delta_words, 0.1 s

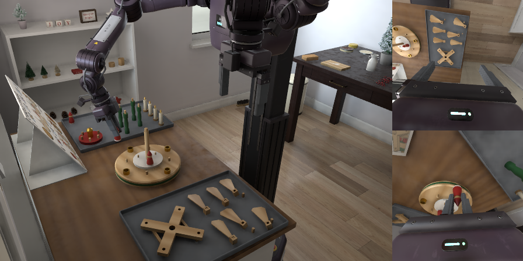R -284 640 1095, 34 94 -5, 16 0 99, 17. L 105 313 688, 0 100 0, 56 0 -83, 110. Base. Camera 747, 1 50 87, 100 -2 0

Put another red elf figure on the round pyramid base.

R right 33 up 7 near 35 tipnear 1 cw 1 close 17 L right 0 tipaway 0 B500500500
